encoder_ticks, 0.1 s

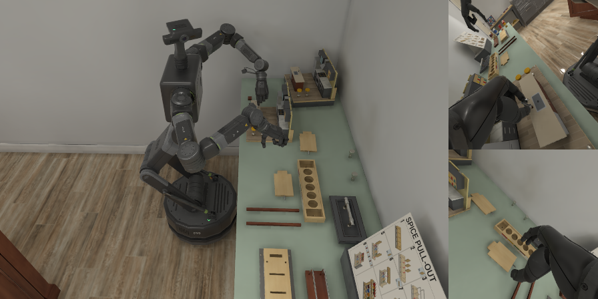R joints 83 78 -68 119 76 -70 31, 440 -329 1073, 1 0 -100, 98 18 1, 67, tips 15 6 124, 24 88 125, 6 88 125, -10 40 66, -21 39 60. L joints 98 60 -116 107 124 -46 -64, 393 195 923, 1 -3 -100, 0 100 -3, 0, tips 15 -36 124, 16 -56 125, 6 -44 68, -10 -42 60, -22 -40 54. Torso joints 325. Base. Camera 305 -1452 2124, -6 72 -69, 100 5 -3
2988,2937,1272,3396,2915,1250,2406,67,15,6,124,24,88,125,6,88,125,-10,40,66,-21,39,60,3168,2730,727,3263,3460,1529,1321,0,15,-36,124,16,-56,125,6,-44,68,-10,-42,60,-22,-40,54,325,0,0,2048

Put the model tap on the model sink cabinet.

2988,2937,1272,3396,2915,1250,2406,67,15,5,124,23,88,125,6,89,125,-10,40,66,-21,39,60,3169,2734,725,3268,3456,1533,1328,0,15,-41,123,16,-51,124,6,-44,67,-10,-42,60,-21,-40,54,325,0,0,2048
